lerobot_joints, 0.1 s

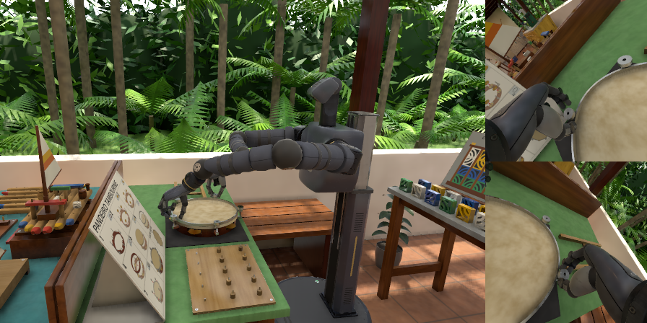R joints 84 17 -90 105 47 -107 112, 524 -35 66, 4 -2 -100, 87 -48 5, 14, tips 16 33 124, 25 61 125, 6 62 124, -10 43 56, -22 42 51. L joints 104 33 -120 77 82 -37 39, 699 173 69, 5 -1 -100, -96 26 -5, 34, tips 15 -22 124, 24 -71 125, 6 -72 125, -10 -40 66, -21 -39 60. Torso joints 601. Base. Camera 652 1300 581, -17 -95 -26, -99 17 4
{"right_j1.pos": 83.9, "right_j2.pos": 17.0, "right_j3.pos": -90.1, "right_j4.pos": 105.5, "right_j5.pos": 47.4, "right_j6.pos": -106.9, "right_j7.pos": 111.8, "right_grip.pos": 15, "right_thumb_x.pos": 15.7, "right_thumb_y.pos": 32.7, "right_thumb_z.pos": 123.9, "right_index_x.pos": 24.6, "right_index_y.pos": 61.4, "right_index_z.pos": 124.6, "right_middle_x.pos": 5.5, "right_middle_y.pos": 62.1, "right_middle_z.pos": 124.4, "right_ring_x.pos": -9.8, "right_ring_y.pos": 42.8, "right_ring_z.pos": 55.7, "right_little_x.pos": -21.9, "right_little_y.pos": 41.5, "right_little_z.pos": 50.9, "left_j1.pos": 103.9, "left_j2.pos": 32.6, "left_j3.pos": -120.2, "left_j4.pos": 77.4, "left_j5.pos": 81.8, "left_j6.pos": -36.5, "left_j7.pos": 39.3, "left_grip.pos": 36, "left_thumb_x.pos": 15.2, "left_thumb_y.pos": -21.8, "left_thumb_z.pos": 124.2, "left_index_x.pos": 24.1, "left_index_y.pos": -71.1, "left_index_z.pos": 125.4, "left_middle_x.pos": 6.4, "left_middle_y.pos": -71.5, "left_middle_z.pos": 125.2, "left_ring_x.pos": -9.8, "left_ring_y.pos": -40.3, "left_ring_z.pos": 65.6, "left_little_x.pos": -21.5, "left_little_y.pos": -38.7, "left_little_z.pos": 59.6, "t1.pos": 601.2, "forward.pos": 0.0, "left.pos": 0.0, "turn_left.pos": 0.0}

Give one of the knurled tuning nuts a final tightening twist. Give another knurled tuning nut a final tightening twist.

{"right_j1.pos": 84.0, "right_j2.pos": 16.9, "right_j3.pos": -90.0, "right_j4.pos": 105.2, "right_j5.pos": 47.5, "right_j6.pos": -106.9, "right_j7.pos": 111.7, "right_grip.pos": 0, "right_thumb_x.pos": 27.1, "right_thumb_y.pos": 60.1, "right_thumb_z.pos": 112.0, "right_index_x.pos": 21.3, "right_index_y.pos": 47.7, "right_index_z.pos": 119.4, "right_middle_x.pos": 5.4, "right_middle_y.pos": 50.3, "right_middle_z.pos": 119.0, "right_ring_x.pos": -10.7, "right_ring_y.pos": 42.7, "right_ring_z.pos": 55.6, "right_little_x.pos": -21.3, "right_little_y.pos": 41.1, "right_little_z.pos": 51.8, "left_j1.pos": 103.8, "left_j2.pos": 32.7, "left_j3.pos": -120.1, "left_j4.pos": 77.4, "left_j5.pos": 81.9, "left_j6.pos": -36.5, "left_j7.pos": 39.1, "left_grip.pos": 36, "left_thumb_x.pos": 16.1, "left_thumb_y.pos": -22.2, "left_thumb_z.pos": 124.9, "left_index_x.pos": 24.0, "left_index_y.pos": -71.1, "left_index_z.pos": 125.4, "left_middle_x.pos": 6.2, "left_middle_y.pos": -72.2, "left_middle_z.pos": 125.2, "left_ring_x.pos": -9.9, "left_ring_y.pos": -39.9, "left_ring_z.pos": 66.2, "left_little_x.pos": -21.2, "left_little_y.pos": -38.7, "left_little_z.pos": 59.7, "t1.pos": 601.3, "forward.pos": 0.0, "left.pos": 0.0, "turn_left.pos": 0.0}
